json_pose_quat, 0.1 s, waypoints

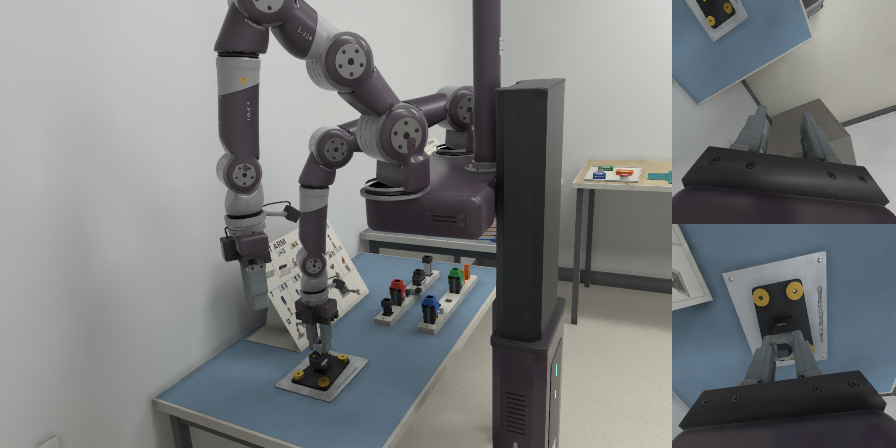R 334 86 83, -1 -1 -100, -100 0 1, 28. L 235 413 372, 0 -1 -100, -78 62 -1, 48. Base. Camera -364 1106 762, 50 -82 -29, -86 -50 -8
{"right": {"position": [0.334, 0.086, 0.083], "rotation": [0.004, 0.706, -0.708, -0.001], "gripper": 0.028}, "left": {"position": [0.235, 0.413, 0.372], "rotation": [0.002, 0.436, -0.900, 0.004], "gripper": 0.048}, "base": [0.000, 0.000, 0.000]}

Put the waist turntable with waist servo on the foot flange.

{"right": {"position": [0.334, 0.086, 0.071], "rotation": [-0.001, 0.704, -0.710, -0.004], "gripper": 0.018}, "base": [0.001, 0.000, 0.000]}
